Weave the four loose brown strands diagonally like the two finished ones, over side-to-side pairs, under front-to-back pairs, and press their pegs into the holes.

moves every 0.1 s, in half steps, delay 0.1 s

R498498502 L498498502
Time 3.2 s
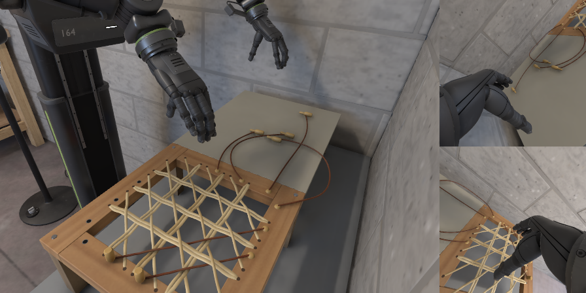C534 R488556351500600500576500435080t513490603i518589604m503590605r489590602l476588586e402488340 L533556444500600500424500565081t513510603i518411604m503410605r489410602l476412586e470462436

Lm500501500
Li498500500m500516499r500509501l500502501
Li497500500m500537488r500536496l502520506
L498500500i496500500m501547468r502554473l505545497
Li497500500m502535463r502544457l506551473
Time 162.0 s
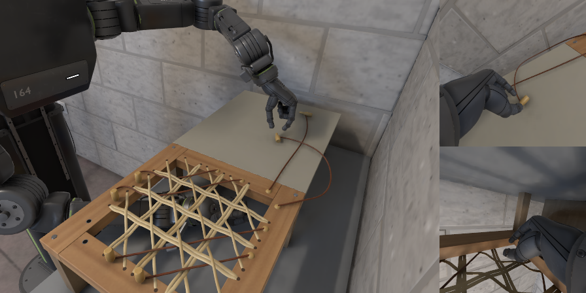C534 R515601341553430452585544529006t513526605i513553606m505536562r492534555l482533550e401599342 L539583399497599490404500527010t513477604i513445605m505464563r492466556l482467550e489528479

L497514486498464498500
L497518484498462498500
L497522486
L499528492500486500500
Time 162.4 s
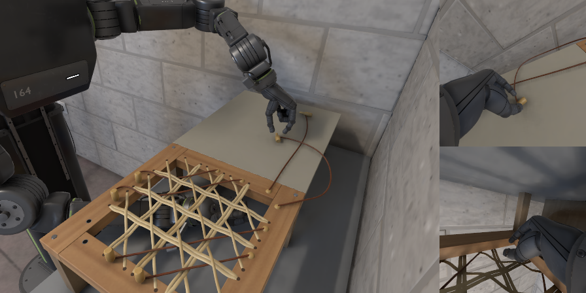C534 R515601340553430452585544529006t513526605i513553606m505536562r492534555l482533550e401599342 L539585397499599489401500511010t513477604i513445605m505464563r492466556l482467550e490529475

L497524496
L498518498
hold
hold
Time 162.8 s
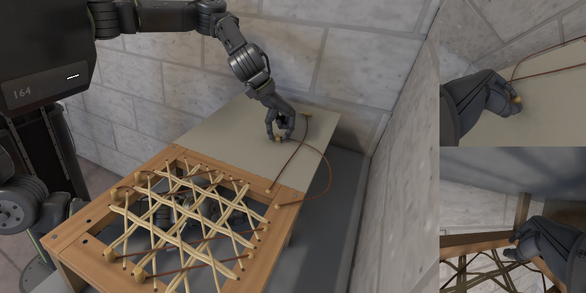C534 R515601340553430452585544529006t513526605i513553606m505536562r492534555l482533550e401599342 L539589396500599489400500505010t513477604i513445605m505464563r492466556l482467550e491531473

L498500498
Lt500497500i500501500
Lt500495500i500504500
Lt500495500
Lt500495500i500504500
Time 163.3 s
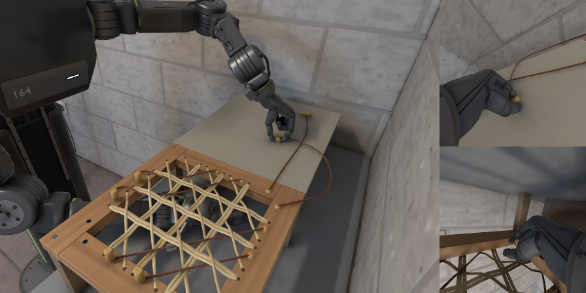C534 R515601340553430452585544529006t513526605i513553606m505536562r492534555l482533550e401599342 L539590396500599489400500505007t513474604i513446605m505464563r492466556l482467550e491531473

Lt500496500i500504500
Lt500498499i500502499
Lt500494498i501506498m500500498r500500498l500500499
Lt501492497i502508497m500500497l501500498
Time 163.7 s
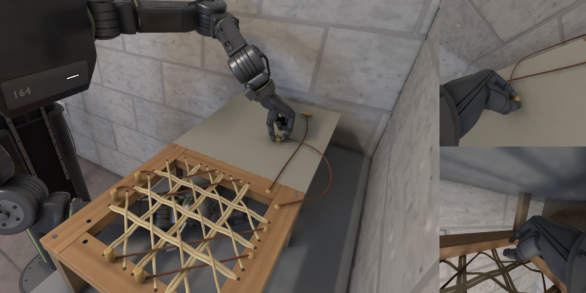C534 R515601340553430452585544529006t513526605i513553606m505536562r492534555l482533550e401599342 L539590396500599489400500505003t513472605i513449605m505464562r492466556l482467550e491531473

Lr500500497
Lt501492498m500500497l501500498
Lm500500497r500500498l500500498
Li500508498r500500498l500500498
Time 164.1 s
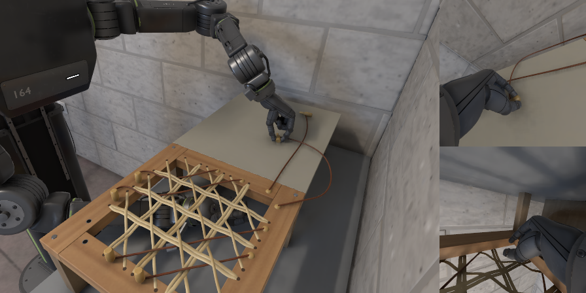C534 R515601340553430452585544529006t513526605i513553606m505536562r492534555l482533550e401599342 L539590396500599489400500505002t513471604i514450605m505463559r492466553l483467548e491531473

Lm500500497r500500498l500500498
hold
Lm500500497r500500498l500499498
L496492501
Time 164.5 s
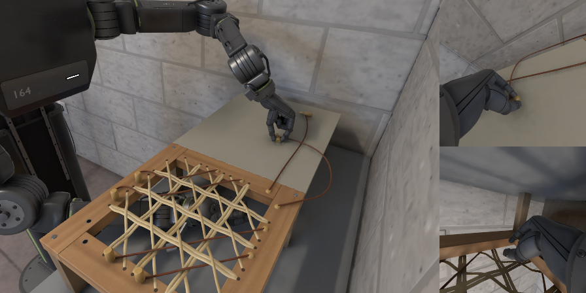C534 R515601340553430452585544529006t513526605i513553606m505536562r492534555l482533550e401599342 L539590396500599489400500505002t513471604i513450605m505463556r492466551l482467546e491531473

L496484501
L493464497498502500500t501492497m500499498r500499498l500499498
L488438488496508503500
L482422477494514503500e500468498
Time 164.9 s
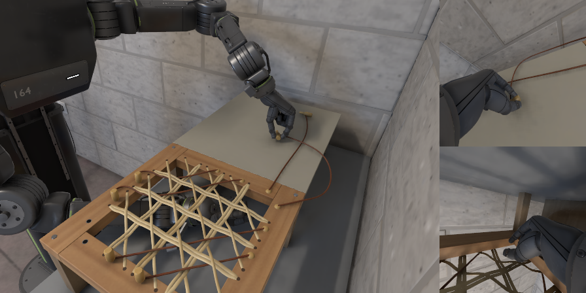C534 R515601340553430452585544529006t513526605i513553606m505536562r492534555l482533550e401599342 L539587396499599488400500505002t513471604i513450605m505463553r492466548l482466543e491531473

L474420468495518505500
L466434457493524507500r499499499
L458460447489530508500
L452480438486536511500
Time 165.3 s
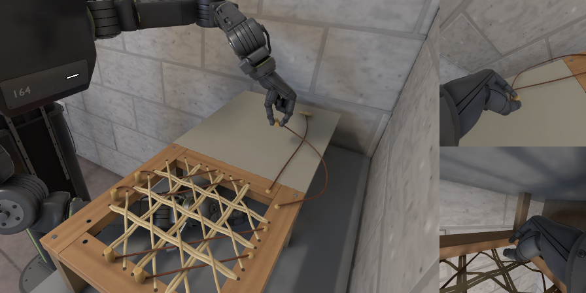C534 R515601340553430452585544529006t513526605i513553606m505536562r492534555l482533550e401599342 L535575390495599485401497516002t513471604i513450605m505462552r492465547l482465543e491526473

L447494432486540511500
L445496431484542511500
L444500429484542511500e508506476
L444500429484542513500
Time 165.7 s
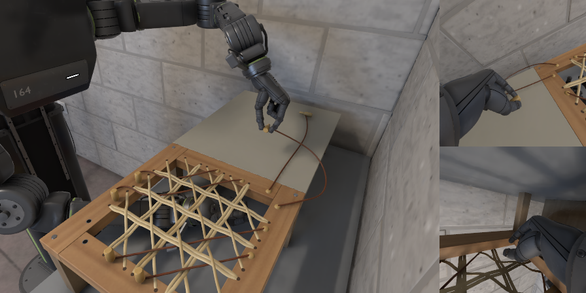C534 R515601340553430452585544529006t513526605i513553606m505536562r492534555l482533550e401599342 L526574379485597480408494538002t513471604i513450605m505462552r491465547l482465543e492526471

L446498429484542513500
L447498431486542513500
L447498431484542511500
L445500431484542511500
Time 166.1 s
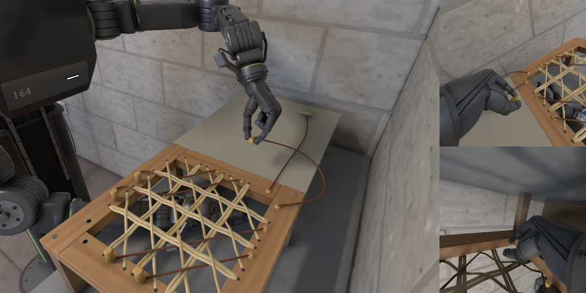C534 R515601340553430452585545529006t513526605i513553606m505536562r492534555l482533550e401599342 L518574367473593477420491559002t513471604i513450605m505462552r491465547l482465543e493528466

L444500429484542511500
L446500429484540513500
L446498427484540513500e509522439
L446500429484540513500
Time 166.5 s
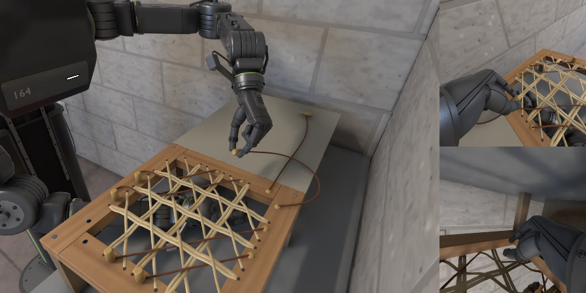C534 R515601340553430452585544529006t513526605i513553606m505536562r492534555l482533550e401599342 L509574356461589477437492577002t513471604i513450605m505462552r491465547l482465543e495531459

L444500429486542511500
L447508431486540511500
L450522436486536511500
L455540441487534508500
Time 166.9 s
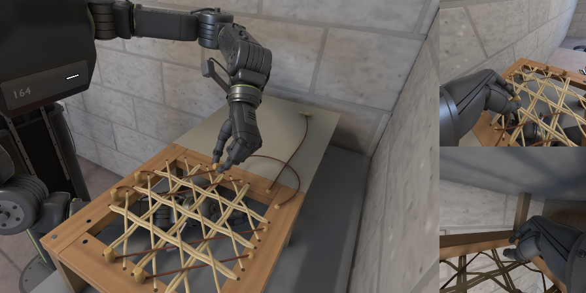C534 R515601340553430452585544529006t513526605i513553606m505536562r492534555l482533550e401599342 L500574344450584480457496590002t513471604i513450605m505462552r491465547l482465543e496536449

L458554447487530508500
L468554457489524506500
L481546475493514505500
L496538491
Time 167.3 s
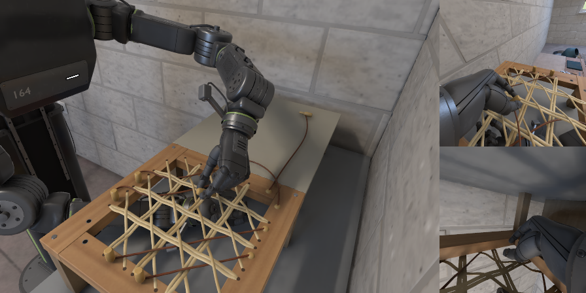C534 R515601340553430452585544529006t513526605i513553606m505536562r492534555l482533550e401599342 L494582336443581484473500596002t513471604i513450605m505462552r491465547l482465543e494545439

L504532501
L505524503
L502514502
L502508502
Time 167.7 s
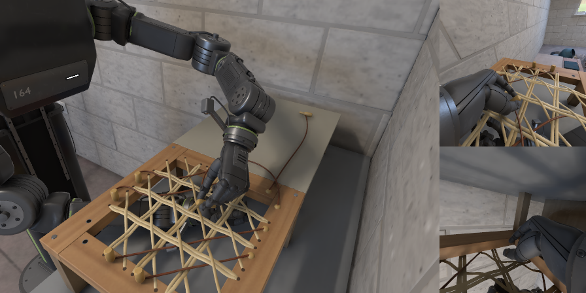C534 R515601340553430452585544529006t513526605i513553606m505536562r492534555l482533550e401599342 L494588336442580484474500597002t513471604i513450605m505462552r491465547l482465543e493550436

L507506503
L511506504
L513508504
L511504504502500491500e502490498
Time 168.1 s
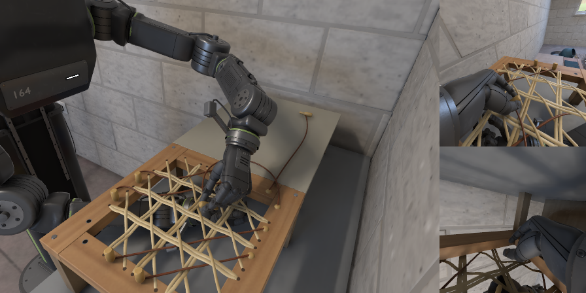C534 R515601340553430452585544529006t513526605i513553606m505536562r492534555l482533550e401599342 L496589336442580484474500597002t513471604i513450605m505462552r491465547l482465543e493550436

L507496503505500481500e506474501
L502486502509500470500
L500482500510500464500
L500482500511500461500
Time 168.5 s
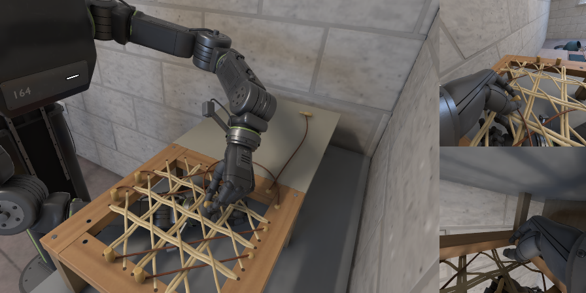C534 R515601340553430452585544529006t513526605i513553606m505536562r492534555l482533550e401599342 L498589336451586487474500597002t513471604i513450605m505462552r491465547l482465543e494547437

L500484500511500459500
L500486500509500460500
L498486500509500462500
L498488500509500462500t501493498i502509497r500499500
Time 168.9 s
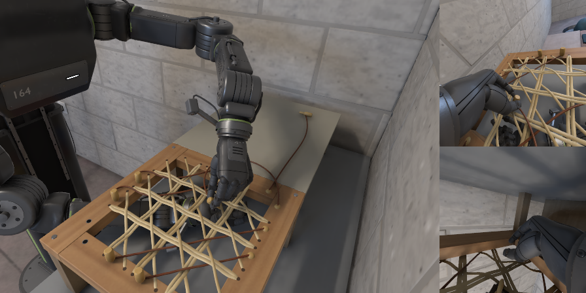C534 R515601340553430452585544529006t513526605i513553606m505536562r492534555l482533550e401599342 L499587337472596492474501597002t513471604i513450605m505462552r491465547l482465543e495540437

L500490500511500461500
L500492500511500459500
L500492502511500459500
L500492502511500461500e497462484
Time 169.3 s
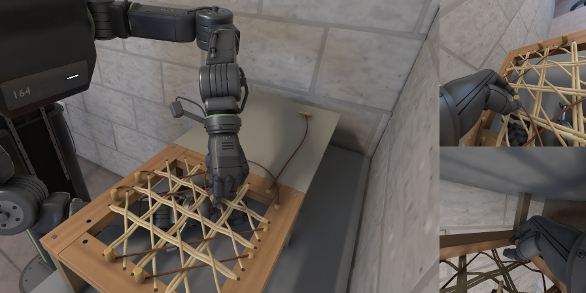C534 R515601340553430452585544529006t513526605i513553606m505536562r492534555l482533550e401599342 L500586337493600498474501597002t513471604i514450605m505462552r491464547l482465543e495533435

L502494502511500461500
L502496502511500461500
L502496502511500461500
L496496499508500466500
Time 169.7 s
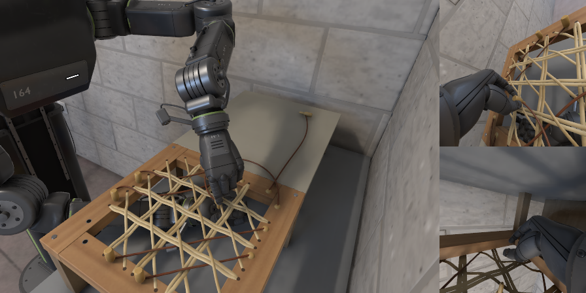C534 R515601340553430452585544529006t513526605i513553606m505536562r492534555l482533550e401599342 L501585337515599504474500597002t513471604i514450605m505462552r491464547l482465543e495528432

L483496497
L479494496
L483496497
hold
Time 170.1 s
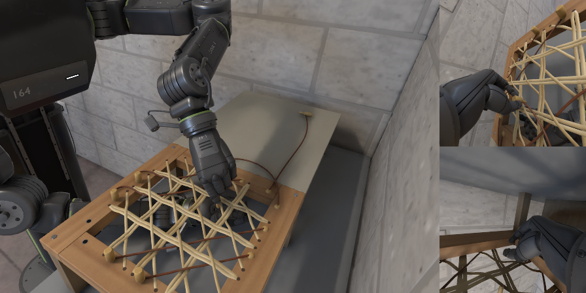C534 R515601340553430452585544529006t513526605i513553606m505536562r492534555l482533550e401599342 L500584337527596506474501597002t513471604i514450605m505462552r491464547l482465543e494526430

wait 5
L498498502
hold
hold
hold
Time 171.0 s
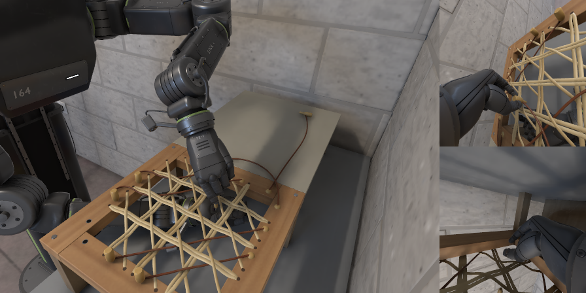C534 R515601340553430452585544529006t513526605i513553606m505536562r492534555l482533550e401599342 L499584337527596506474501597002t513471604i514450605m505462552r491464547l482465543e494526429

R496498503498500500500 L496488501
R497498505494500503500 L498478500
R495498505 L505472503495500505500
R495498505495500505500 L515474505488498512500
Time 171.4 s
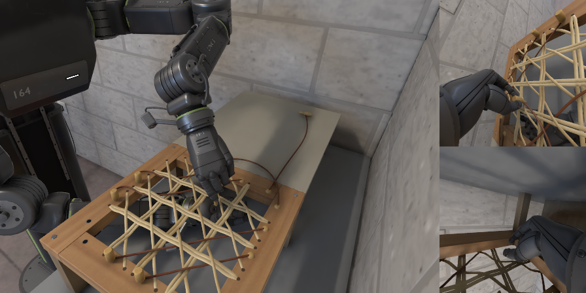C534 R515601341554430453584546528006t513526605i513553606m505536562r492534555l482533550e401599342 L499582337527596506474501597002t513471604i514450605m505462552r491464547l482465543e494525429

R495498505495500505500 L530482511479498520500
R495500505495500505500 L541492515474496525500
R497498505 L546496518471496528500
L548498518469496528500
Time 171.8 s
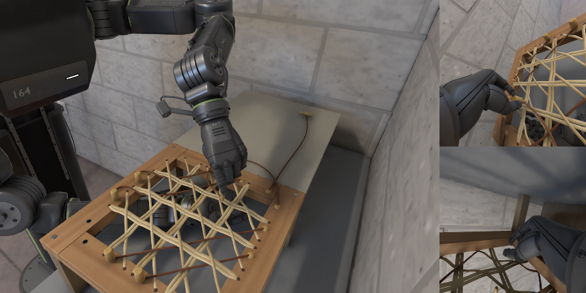C534 R514601342556430455583549527006t513526605i513553606m505536562r492534555l482533550e400600343 L504580338516599496472508596002t513471604i514450605m505462552r491464547l482465543e495527435

R498498500498500500500 L548498520467494528500e504528556
L548500520467494528500
L550500519467494528500
L548500518467496528500
